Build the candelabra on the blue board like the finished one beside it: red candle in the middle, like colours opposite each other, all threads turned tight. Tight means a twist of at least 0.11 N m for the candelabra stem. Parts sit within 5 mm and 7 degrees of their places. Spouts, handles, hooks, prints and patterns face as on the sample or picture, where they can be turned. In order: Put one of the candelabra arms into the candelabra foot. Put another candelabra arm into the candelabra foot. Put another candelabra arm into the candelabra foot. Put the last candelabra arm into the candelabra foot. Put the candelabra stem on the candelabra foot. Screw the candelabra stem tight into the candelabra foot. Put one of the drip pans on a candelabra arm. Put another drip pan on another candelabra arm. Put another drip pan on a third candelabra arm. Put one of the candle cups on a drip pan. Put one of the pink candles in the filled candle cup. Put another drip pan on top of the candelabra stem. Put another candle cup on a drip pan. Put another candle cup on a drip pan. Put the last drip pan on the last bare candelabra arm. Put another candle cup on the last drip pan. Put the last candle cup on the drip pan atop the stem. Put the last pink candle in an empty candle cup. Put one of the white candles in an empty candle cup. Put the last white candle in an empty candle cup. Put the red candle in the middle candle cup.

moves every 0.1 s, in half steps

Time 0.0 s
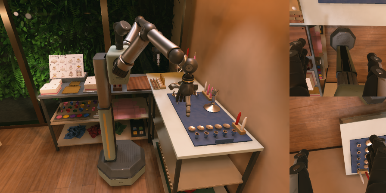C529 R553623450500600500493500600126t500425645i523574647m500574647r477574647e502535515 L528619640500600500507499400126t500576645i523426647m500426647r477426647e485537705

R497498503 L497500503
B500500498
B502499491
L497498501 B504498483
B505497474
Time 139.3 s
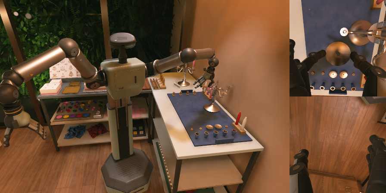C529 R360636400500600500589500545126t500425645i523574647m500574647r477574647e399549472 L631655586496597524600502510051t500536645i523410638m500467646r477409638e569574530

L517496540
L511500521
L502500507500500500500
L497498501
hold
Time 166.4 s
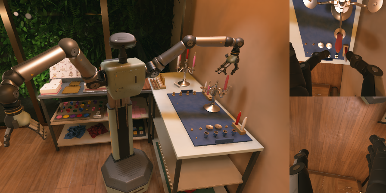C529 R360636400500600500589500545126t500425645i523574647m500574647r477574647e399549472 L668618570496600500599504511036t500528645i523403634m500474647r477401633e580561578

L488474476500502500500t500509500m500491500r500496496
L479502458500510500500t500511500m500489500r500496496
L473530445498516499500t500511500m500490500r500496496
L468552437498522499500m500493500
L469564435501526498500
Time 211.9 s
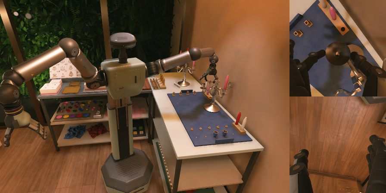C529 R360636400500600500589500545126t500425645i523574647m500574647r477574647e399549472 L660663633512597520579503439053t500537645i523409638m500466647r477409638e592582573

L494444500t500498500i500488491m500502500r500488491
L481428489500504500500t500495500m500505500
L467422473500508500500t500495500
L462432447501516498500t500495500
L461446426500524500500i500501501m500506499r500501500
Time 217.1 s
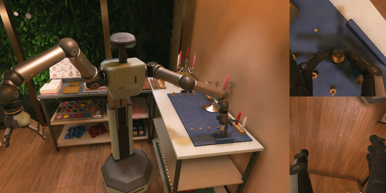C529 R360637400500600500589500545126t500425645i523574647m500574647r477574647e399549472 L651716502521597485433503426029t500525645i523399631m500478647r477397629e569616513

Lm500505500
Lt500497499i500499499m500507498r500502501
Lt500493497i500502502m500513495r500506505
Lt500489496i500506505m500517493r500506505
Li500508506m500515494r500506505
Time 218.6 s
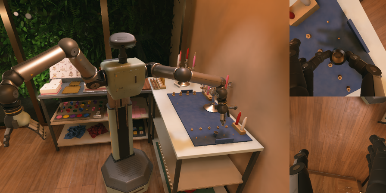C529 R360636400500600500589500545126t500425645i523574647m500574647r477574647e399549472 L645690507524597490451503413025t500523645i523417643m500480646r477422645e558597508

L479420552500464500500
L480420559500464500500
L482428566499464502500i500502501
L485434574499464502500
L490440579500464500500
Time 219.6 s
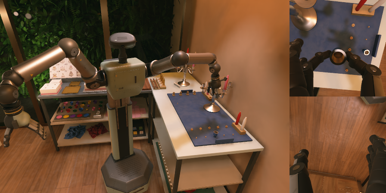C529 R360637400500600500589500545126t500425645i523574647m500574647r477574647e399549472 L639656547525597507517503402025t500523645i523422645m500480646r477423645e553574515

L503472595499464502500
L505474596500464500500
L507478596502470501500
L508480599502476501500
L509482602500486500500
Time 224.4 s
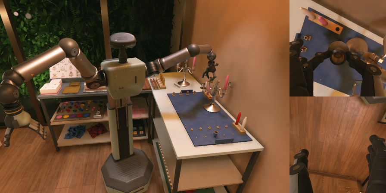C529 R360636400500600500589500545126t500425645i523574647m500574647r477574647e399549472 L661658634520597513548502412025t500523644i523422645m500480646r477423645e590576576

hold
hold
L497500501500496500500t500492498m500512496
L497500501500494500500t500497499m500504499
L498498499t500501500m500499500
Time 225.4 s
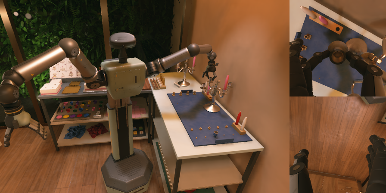C529 R360636400500600500589500545126t500425645i523574647m500574647r477574647e399549472 L661657633520597514550502413032t500526645i523421645m500476646r477422644e589576576

L497462503i500486492m500493500r500484491
L496454500i500486492m500495500r500486492e485474505
L494442487i500487491r500487492
L490432469i500489492r500491493
L486438439i500492493r500493494
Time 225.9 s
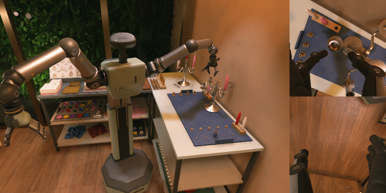C529 R360636400500600500589500545126t500425645i523574647m500574647r477574647e399549472 L659642628520597514550502414043t500531645i523401632m500471647r477402633e585568575

L482456416i500495496r500496497
L479476402r500498498
L478490400500500500500r500496496
L478502400
L478508404
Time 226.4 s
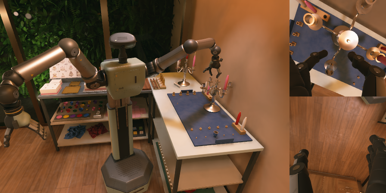C529 R360637400500600500589500545126t500425645i523574647m500574647r477574647e399549472 L654639601520597514550502413043t500531645i523398629m500471647r477399630e577564553

L478514404
L478518404497496501500
L480522405496486505500e469500452
L482526406495478509500
L482528406492472510500
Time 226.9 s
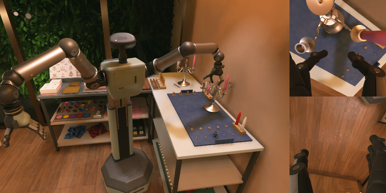C529 R360637400500600500589500545126t500425645i523574647m500574647r477574647e399549472 L648645574514598514560502420043t500531645i523398629m500471647r477398629e568565537

L483532408491470512500
L484534411489468511500
L483536413488468508500
L482540412488468508500
L483542413488468508500
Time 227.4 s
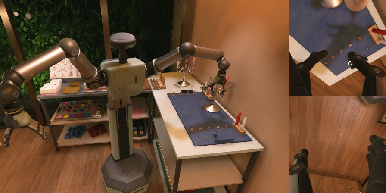C529 R360636400500600500589500545126t500425645i523574647m500574647r477574647e399549472 L643656548502600507581502442043t500531645i523398629m500471647r477398629e567565535

L483544415488466508500
L483546419487468506500
L483552419485468505500
L483554421485468505500
L484558422486468503500
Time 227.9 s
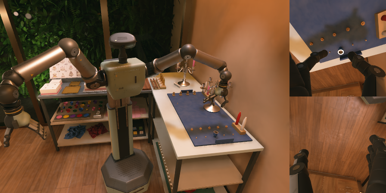C529 R360636400500600500589500545126t500425645i523574647m500574647r477574647e399549472 L638670525495600494595502470043t500531645i523398629m500471647r477398629e569568535

L483560425486468503500e510518495
L483564430486468503500
L485568432485466501500
L486576439485466499500e506546466
L487580448485470499500e501564451
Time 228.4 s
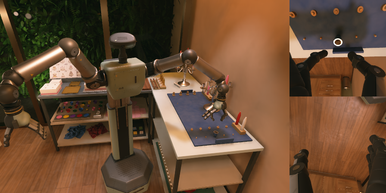C529 R360636400500600500589500545126t500425645i523574647m500574647r477574647e399549472 L634690506498598480600502501043t500531645i523398629m500470647r477398629e571576530

L491578460487476500500e501572451
L493574474492480499500e501572458
L496556488494488498500e499556470
L499538497e502540484
L499516502
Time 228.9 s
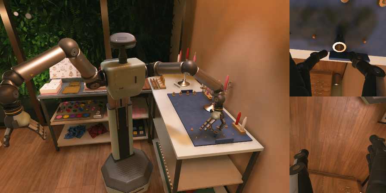C529 R360636400500600500589500545126t500425645i523574647m500574647r477574647e399549472 L633706500501597474599502513043t500531645i523398629m500470647r477398629e571591520

hold
hold
hold
L501512503e504522495
L504526501e502540488
L502530501
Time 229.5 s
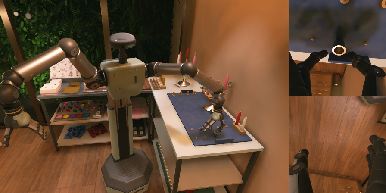C529 R360637400500600500589500545126t500425645i523574647m500574647r477574647e399549472 L633709500501597474599502513043t500531645i523398629m500470647r477398629e571596519

L501528503500498500500t500499500m500502500
L501524503t500495500m500505500
L499518502t500492500m500508500
Lt500489500m500510500
Lt500499500m500503499
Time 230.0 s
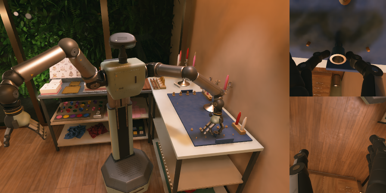C529 R360636400500600500589500545126t500425645i523574647m500574647r477574647e399549472 L633715500501597474599503514030t500525645i523398629m500478647r477398629e572600519

Lt500495499i500502501m500508498r500502502
Lt500492497i500505504m500514495r500505504
Lt500490497i500506505m500515495r500506505
Lt500489497i500506505m500515495r500506505
Li500506505r500506505
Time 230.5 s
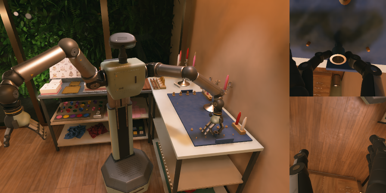C529 R360636400500600500589500545126t500425645i523574647m500574647r477574647e399549472 L633715500501597474599503514025t500523644i523404634m500480646r477403634e572600519

Li500507505r500507505
L499496502i500507505r500507504
L499482502i500506504r500507504
L496464505i500505503r500507504
L482448515499496502500r500507504
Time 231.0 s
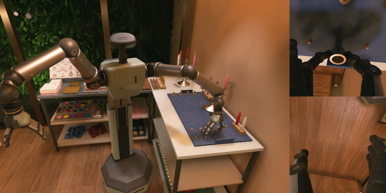C529 R360636400500600500589500545126t500425645i523574647m500574647r477574647e399549472 L633712500501597474599503514025t500523644i523413641m500480646r477413640e571598519

L469436527500492500500i500503501r500507504
L464426544500482500500i500503501r500507503
L469420559500470500500i500503502
L482420570500464500500i500505502
L493424576499462502500
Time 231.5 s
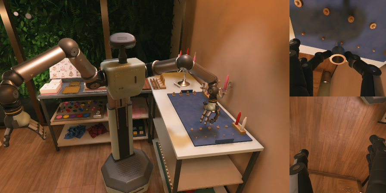C529 R360637400500600500589500545126t500425645i523574647m500574647r477574647e399549472 L626692513507596475594502534025t500523644i523418643m500480646r477423645e562579518

L502430582499462502500
L507432584500464500500i500502501
L512434583500464500500
L516436583501464503500
L519438586502462501500
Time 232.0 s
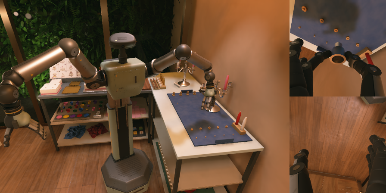C529 R360637400500600500589500545126t500425645i523574647m500574647r477574647e399549472 L629673535515596478576503564025t500523644i523422645m500480646r477423645e559566527

L521442587500462500500
L525442586500462500500
L527444587500464500500e507468545
L529444588500464500500
L531446584500464500500
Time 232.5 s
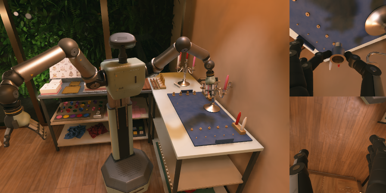C529 R360636400500600500589500545126t500425645i523574647m500574647r477574647e399549472 L636657559522596485549503587025t500523644i523422645m500480646r477423645e560556539

L534448585502462501500
L536450586502462501500
L539452585500464500500
L541452584500464500500
L545454585500462500500
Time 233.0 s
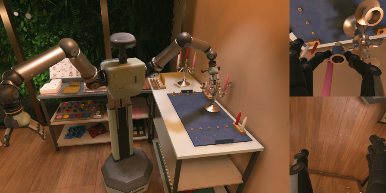C529 R360636400500600500589500545126t500425645i523574647m500574647r477574647e399549472 L647643582525597493515503599025t500523644i523422645m500480646r477423645e565552553

L548456584502464501500
L552462579503470499500
L555470570501476498500
L547482545500486500500
L534494523500494500500
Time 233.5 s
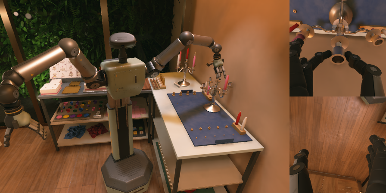C529 R360636400500600500589500545126t500425645i523574647m500574647r477574647e399549472 L662634601526597500490502599025t500523644i523422645m500480646r477423645e572554570

L518498509
hold
hold
hold
hold
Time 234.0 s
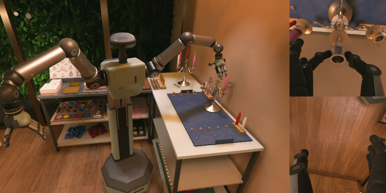C529 R360636400500600500589500545126t500425645i523574647m500574647r477574647e399549472 L664634602526597501489502599025t500523644i523422645m500480646r477423645e574555572

hold
hold
L498500499502500501500
L496504499
L496506500
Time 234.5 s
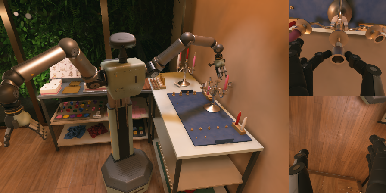C529 R360636400500600500589500545126t500425645i523574647m500574647r477574647e399549472 L664635601526597502489501599025t500523644i523422645m500480646r477423645e574555571

L497508501
L497510501
L497512503
L497512503
L497514501
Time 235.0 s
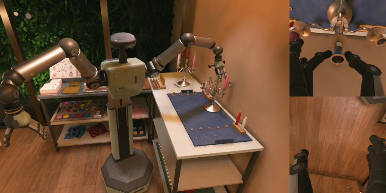C529 R360636400500600500589500545126t500425645i523574647m500574647r477574647e399549472 L664639602526597501489501599025t500523644i523422645m500480646r477423645e575556570

L499514502
L499514502
L497514501
L497510501
hold
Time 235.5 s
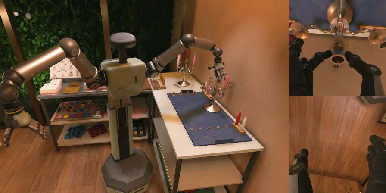C529 R360636400500600500589500545126t500425645i523574647m500574647r477574647e399549472 L664642601526597502489501599025t500523644i523422645m500480646r477423645e576558569

hold
L497500501500498500500t500495498m500507498
L499500502500496500500t500499500m500501500
L499500502500496500500t500501500m500499500
hold
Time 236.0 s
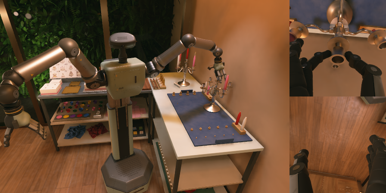C529 R360636400500600500589500545126t500425645i523574647m500574647r477574647e399549472 L664642601526597502487501599028t500524645i523422645m500478646r477423645e576558569

Lt500501500m500499500
L497496501t500501500i500498499m500499500r500498499
L497486501t500505500i500497499m500495500r500497499
L497472501t500508500i500487493m500493500r500488494
L497462503t500506500i500486492r500486492
L498458506t500499500i500487491m500501500r500486492
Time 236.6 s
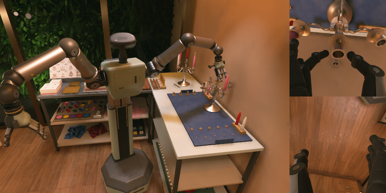C529 R360636400500600500589500545126t500425645i523574647m500574647r477574647e399549472 L664638601526597502487501599041t500530645i523412640m500472646r477413640e574556570

L501464522i500488491r500488492
L504476542i500490492m500503500r500490493
L506486569500496500500i500493495r500493494
L509494591500494500500i500496497
L512506600498494499500
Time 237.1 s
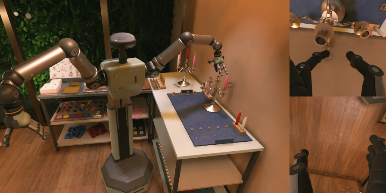C529 R360636400500600500589500545126t500425645i523574647m500574647r477574647e399549472 L666631615526597503484501599035t500528645i523398630m500475646r477400631e575556582

L511514602498494499500r500496496
L510524600500494500500i500499499r500496496
L509534595500494500500
L508546588500494500500
L507556584501494498500
